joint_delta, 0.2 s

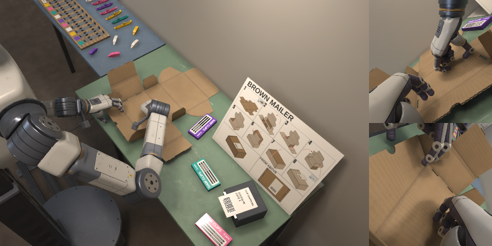R joints 31 28 -55 88 61 -52 -50, 501 -47 780, 19 0 -98, 9 100 2, 28, tips 16 17 107, 16 76 108, 6 44 74, -10 40 66, -21 39 59. L joints -19 12 -38 122 -37 -55 43, 376 56 818, 31 -2 -95, -95 7 -31, 64, tips 15 -7 124, 23 -86 126, 6 -86 125, -10 -40 66, -21 -39 59. Torso joints 761. Base. Camera 59 -784 1927, 38 45 -81, 76 -65 0

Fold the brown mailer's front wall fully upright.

R496497492483496500492504t501498501i501503505m500500500r500500501l500500500 L553498499477549466484493t501493500i500503500m500503500r500500499l500500500 B500500500
